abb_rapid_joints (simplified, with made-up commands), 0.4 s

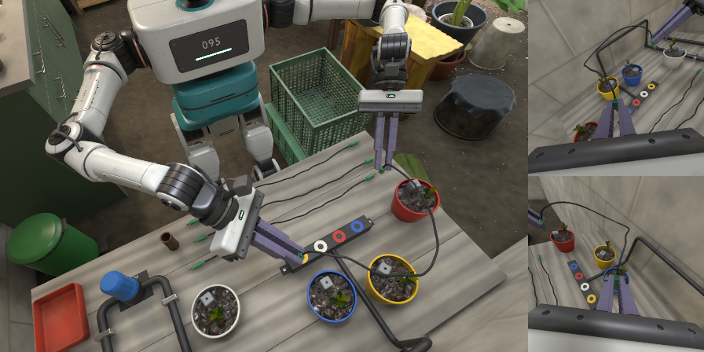R joints 89 26 -77 69 -90 53 -13, 697 -27 241, 50 57 -65, 79 -61 8, 11. L joints 80 69 -70 110 -101 51 8, 589 252 237, 68 -38 -63, -55 -83 -9, 11. Torso joints 309. Camera 845 -121 804, -51 16 -84, 39 92 -6
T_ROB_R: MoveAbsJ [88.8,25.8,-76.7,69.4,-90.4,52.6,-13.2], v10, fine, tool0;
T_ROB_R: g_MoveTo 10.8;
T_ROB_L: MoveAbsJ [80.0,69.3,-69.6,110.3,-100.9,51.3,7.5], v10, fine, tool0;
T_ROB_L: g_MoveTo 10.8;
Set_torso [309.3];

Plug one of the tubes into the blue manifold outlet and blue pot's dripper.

T_ROB_R: MoveAbsJ [78.8,23.9,-73.5,67.2,-90.7,35.9,-15.2], v150, fine, tool0;
T_ROB_R: g_MoveTo 0.4;
T_ROB_L: MoveAbsJ [65.5,67.9,-71.2,111.6,-123.3,28.4,26.2], v200, fine, tool0;
T_ROB_L: g_MoveTo 0.0;
